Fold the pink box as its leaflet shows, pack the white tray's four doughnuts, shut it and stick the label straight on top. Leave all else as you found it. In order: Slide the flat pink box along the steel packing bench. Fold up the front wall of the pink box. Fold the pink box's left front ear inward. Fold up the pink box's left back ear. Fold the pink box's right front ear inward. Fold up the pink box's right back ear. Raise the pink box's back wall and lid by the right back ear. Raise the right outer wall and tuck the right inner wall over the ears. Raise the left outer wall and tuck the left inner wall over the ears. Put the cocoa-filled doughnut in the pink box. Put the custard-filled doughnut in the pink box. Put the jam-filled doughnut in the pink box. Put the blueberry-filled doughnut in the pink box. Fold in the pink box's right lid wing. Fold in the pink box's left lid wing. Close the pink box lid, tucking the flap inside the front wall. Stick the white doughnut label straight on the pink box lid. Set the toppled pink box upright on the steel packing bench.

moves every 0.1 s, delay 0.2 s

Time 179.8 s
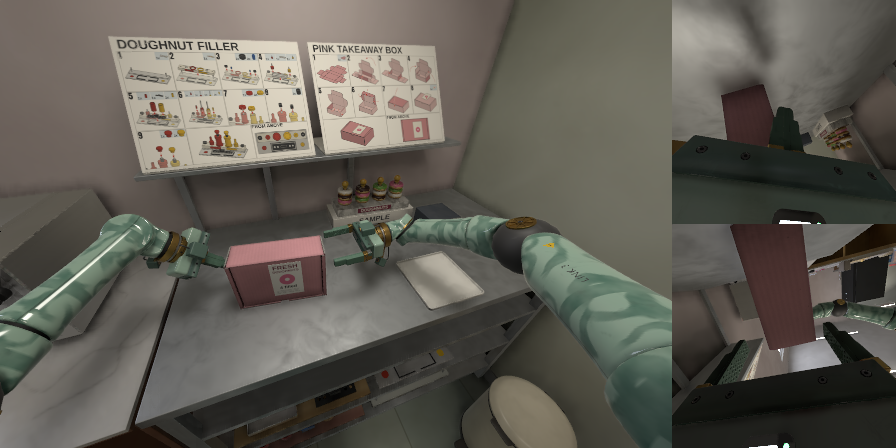C535 R494598359404508473527500404104e578559318 L426610357555576536503455589000e395571264 E482535

Re512507503 Le490514502
R501499499e511507503 Le491512502
R501500499e509506502 L500499499e492511502
R500500499e507506502 L500501499e494509502
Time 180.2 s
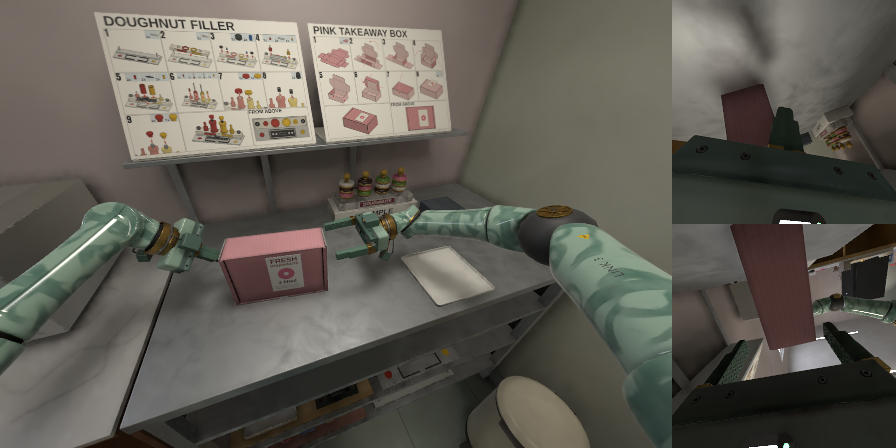C535 R495590356404508473527500404104e585554316 L428602353555576536503455589000e392570262 E482535

Re505505501 Le496507502
R500500499
hold
hold
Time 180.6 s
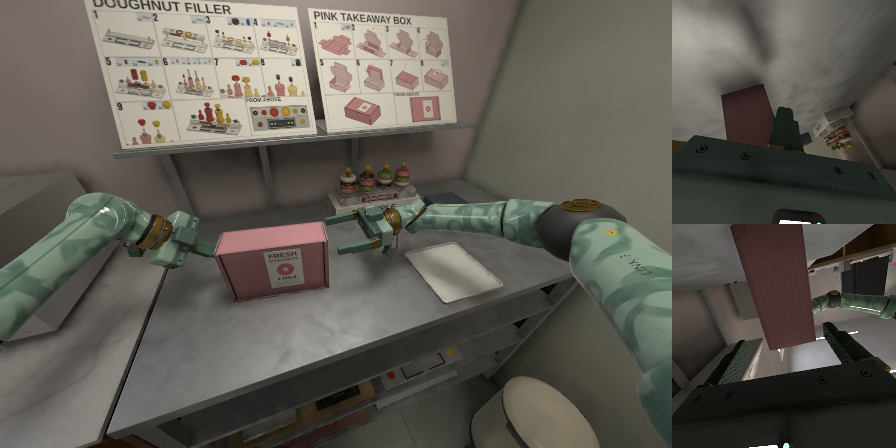C535 R496584353404508473527500404104e588550314 L428597351555576536503455589000e390567260 E482535

hold
hold
hold
R497500494500502499500 L502500505500501500500
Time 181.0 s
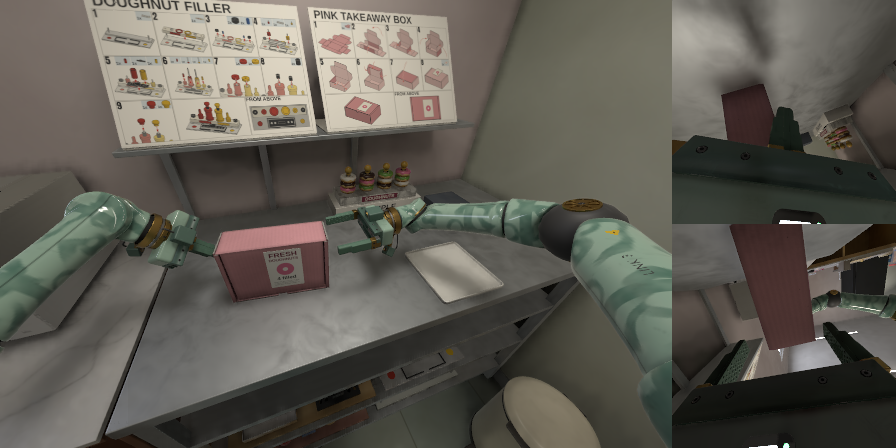C535 R496585353404508473527500404104e588551314 L428597351555575536503455589000e390568260 E482535

R493500490500503499500 L504500509500503500500
R489500491500503500500 L508500507500503501500
R486500494500503500500 L511500504500503501500
R484499496500504499500 L512500502500503501500
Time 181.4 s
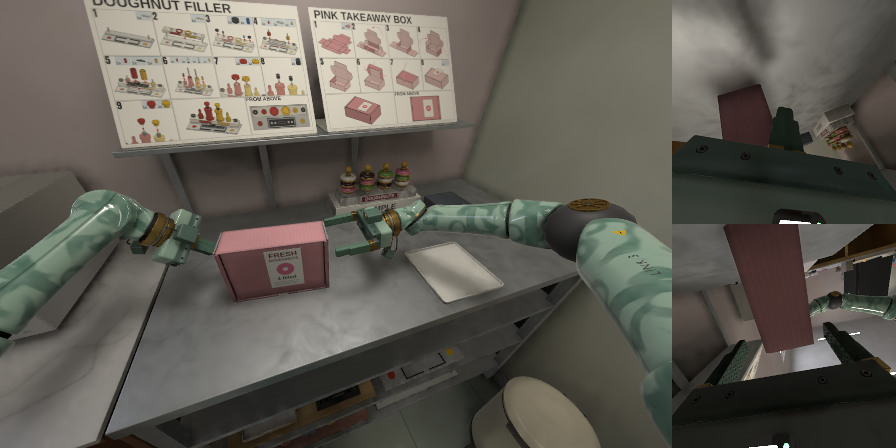C535 R494585351403508476524500403104e590550314 L430597354556576534506456589000e394566264 E482535

R486499497500503499500 L511500501500503501500
R492499498500502500500 L508499500
R497500499
hold
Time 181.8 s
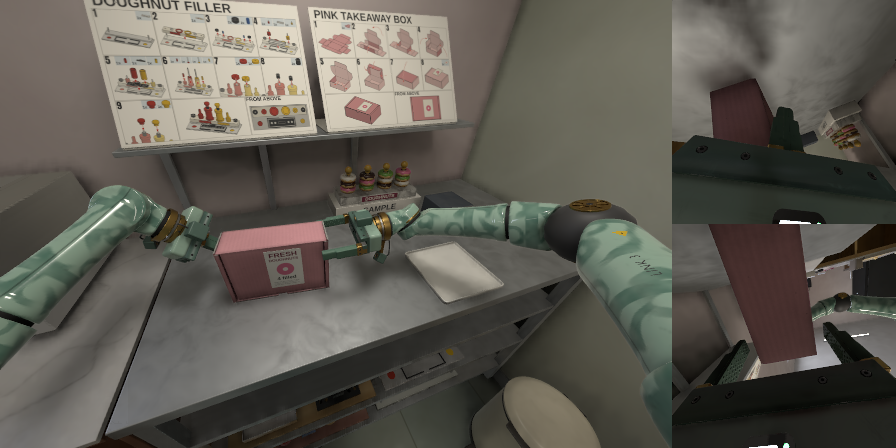C535 R487585349402509480520500402104e589551314 L435597355556576531510456589000e397566266 E482535

hold
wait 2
R501500499500500500496 L500500499
hold
R500499499500500500496
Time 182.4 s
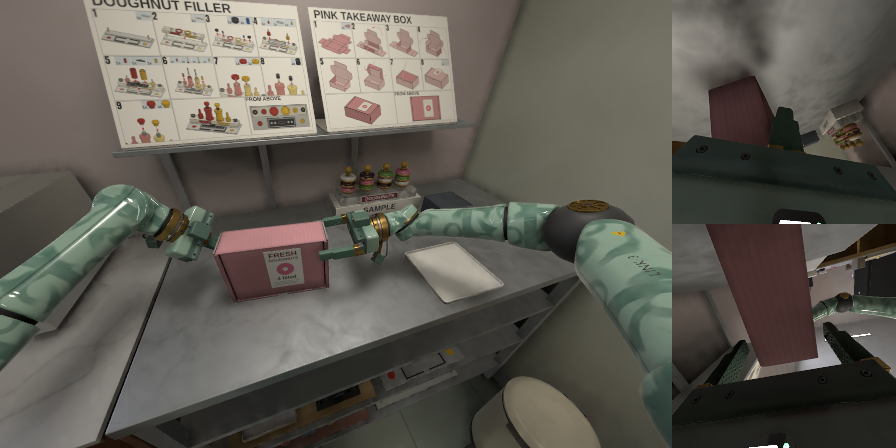C535 R487585349402509481519500402104e589551314 L435597355556576531510456589000e396566266 E482535

hold
R500499500500500500496
hold
R500500499500500500496
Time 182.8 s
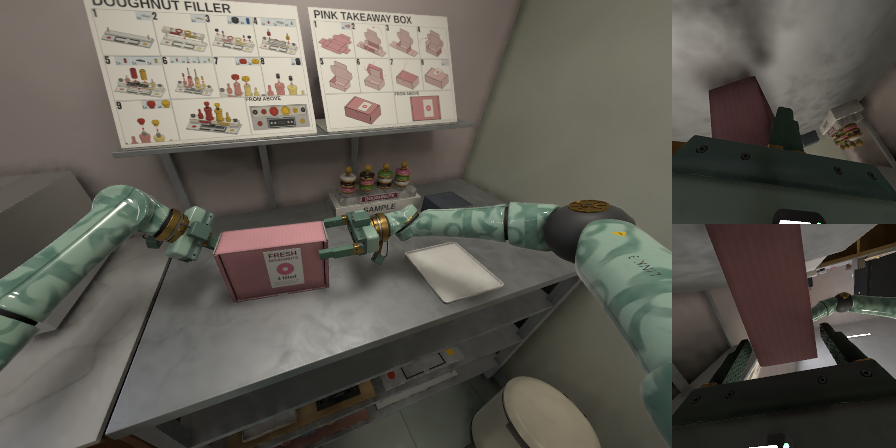C535 R487585349402509481519500402092e589551314 L435597355556576531510456589000e396566266 E482535

hold
R500499499500500500496
hold
R501500500501500500496
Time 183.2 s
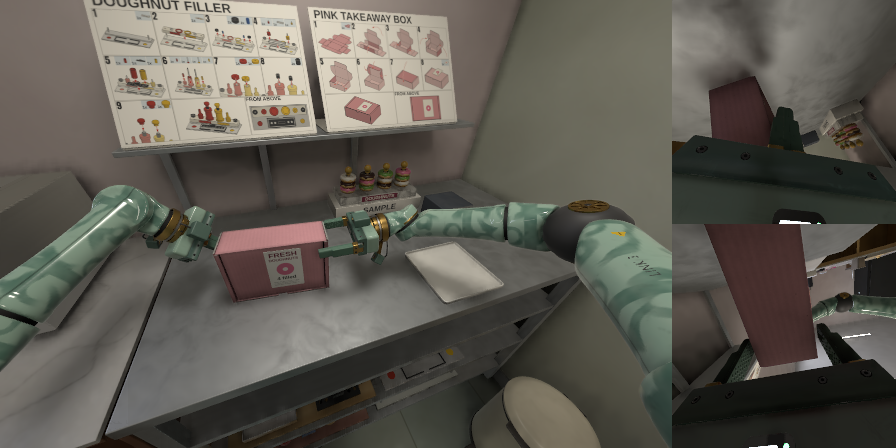C535 R487585349402509481519499402084e589551314 L435597355556576531510456589000e396566266 E482535

hold
R500499499500500500496
hold
R500499499500500500496
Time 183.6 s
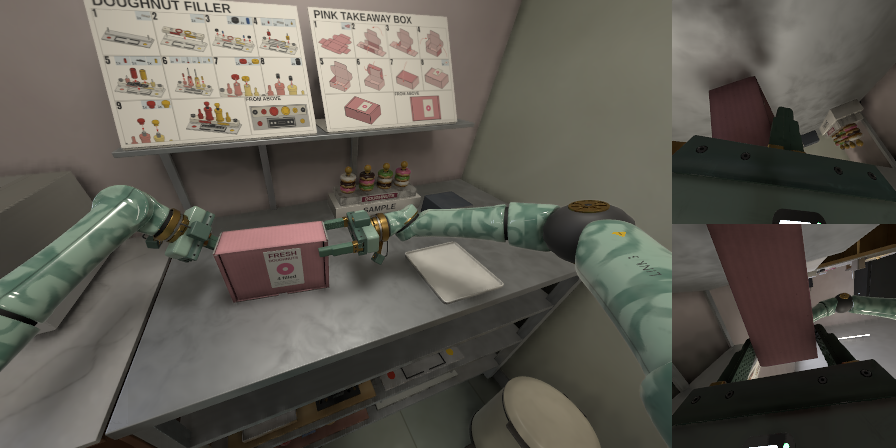C535 R487585349402509481519500402076e589551314 L435597355556576531510456589000e396566266 E482535

hold
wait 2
R502499492500499500500 L501499490500499500500
R505499483500498500500 L503499479500498500500
R508499474500497500500 L506499468500498500500
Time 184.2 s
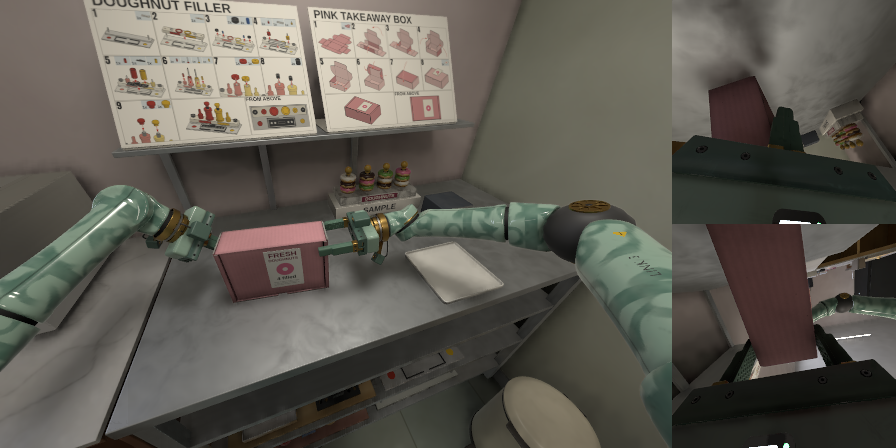C535 R487585349402509481519500402076e590551313 L435597354556576531510456589000e395567264 E482535

R510500469500496500500e517496492 L509499462500497499500
R512500464500495500500e519496490 L512500456500496499500
R512500462500495500500e520497488 L512500454500496500500
R513501461500495500500e520498487 L513499453499497500500
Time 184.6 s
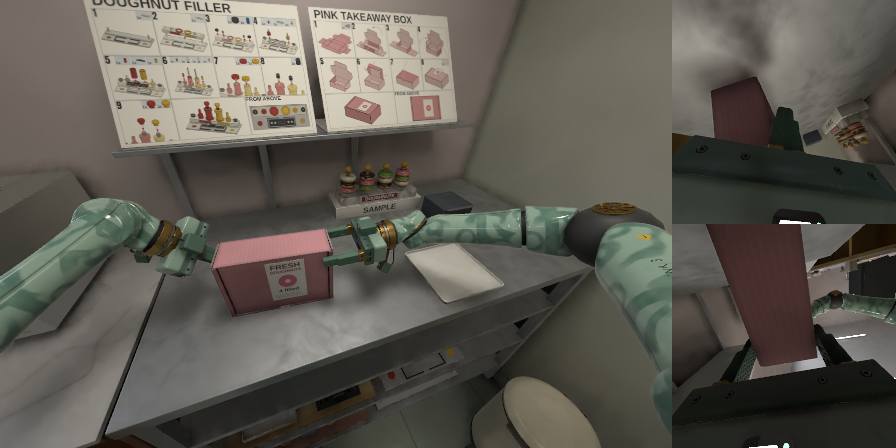C535 R492584335403509476524500403076e598549309 L438596337555576535505455589000e384571251 E482535

R512501463500496500500e518499487 L513500455499497500500
R510501468500496500500 L511500461499497499500
R508501475500497500500 L508500470499498499500
R504501486 L504500483
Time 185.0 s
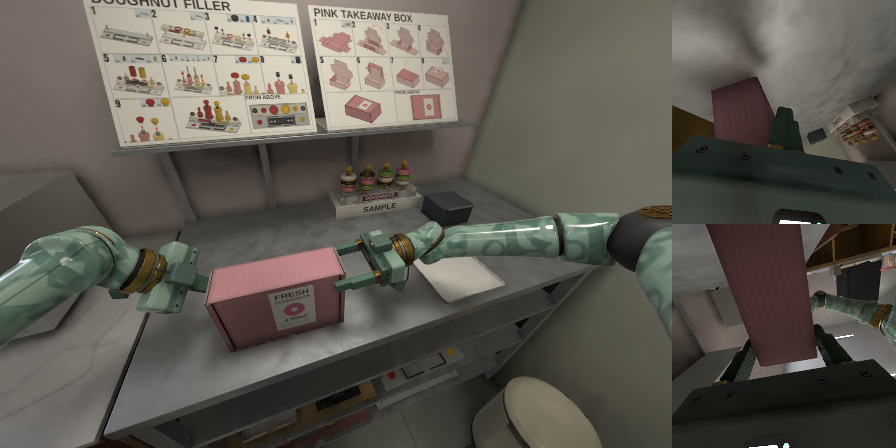C535 R496584321405509471529500404076e606548303 L443596321552576538500455589000e376571239 E482535

R501501496 L502500495500500500500
R500501500499499500500
hold
hold
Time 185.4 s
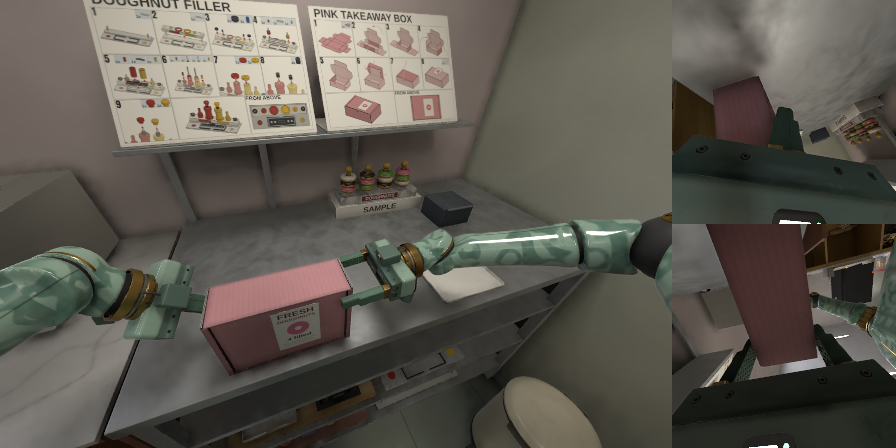C535 R498584316405509469531500405076e608548302 L445596315552576539499455590000e375571236 E482535

R499499505495500498500 L500496504
R497498511490500497500 L499493508
R495497515487500496500 L497492512
R494497517486500495500 L495491514
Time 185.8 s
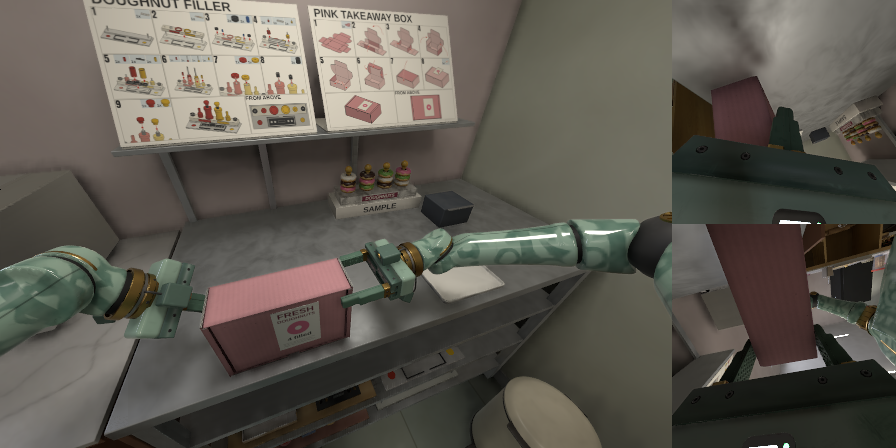C535 R497583318405509469531495405076e606548304 L445595316552576538499456590000e375570238 E482535

R493498519484500495500 L495491516
R493499520483500495500e481494513 L494493518
R493500520483501494500 L494494519
R493501520484501494500 L493496521
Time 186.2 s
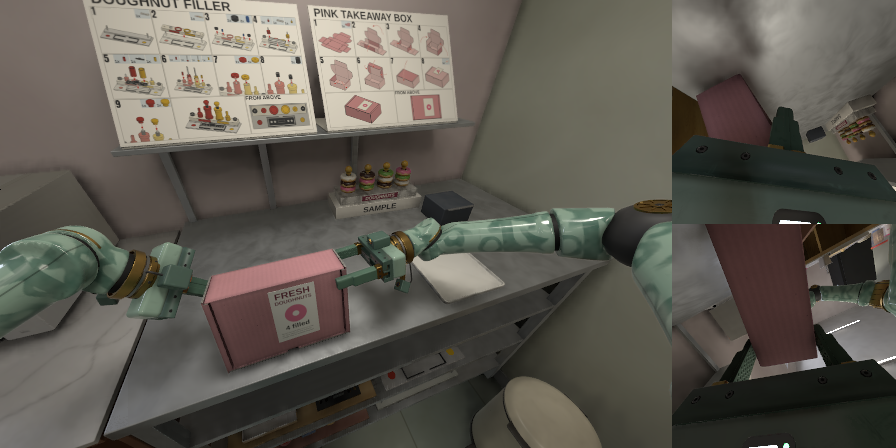C535 R494583326407508465530467410076e599546309 L442592324552576538499456590000e377569243 E482535

R493503519484500495500 L493498521
R493504519483500495500 L493502520
R493505519483501494500 L494508518
R494506518483501495500 L496513514
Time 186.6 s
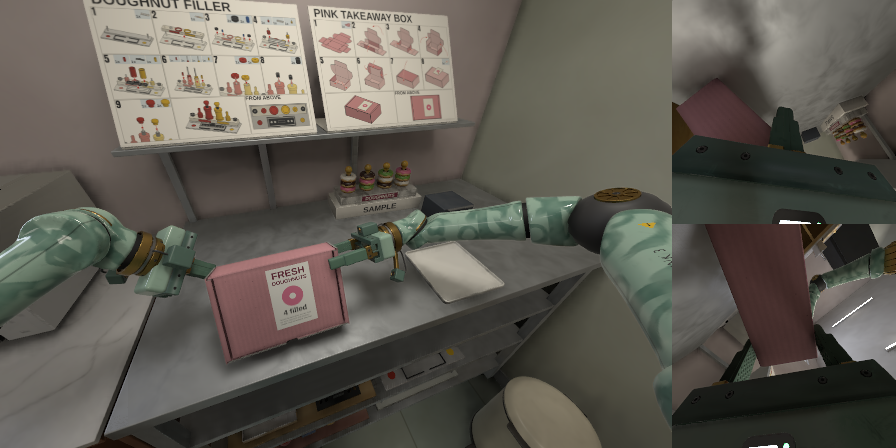C535 R492584334407508463527446420076e590546314 L439591332552576538499456590000e380568248 E482535

R495508516484501495500 L496516511
R495508515485501495500e479504508 L496517511
R495509513486500496500e479505507 L496518510
R495509512487500496500 L497518509
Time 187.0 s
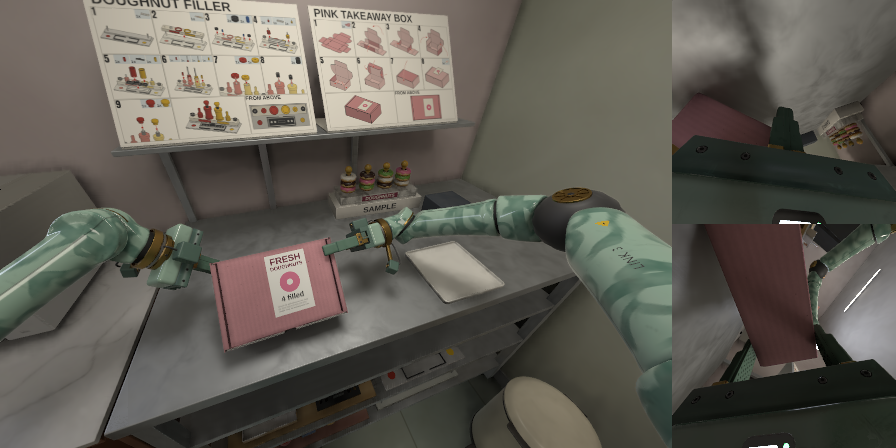C535 R489588342408506462521426437076e581547317 L437597338552576538499456590000e384571251 E482535

R496508511488501497500 L497516507
R497507508490501497500e490513501 L498513505
R498504504494500498500e495511500 L500507502
Re498505500
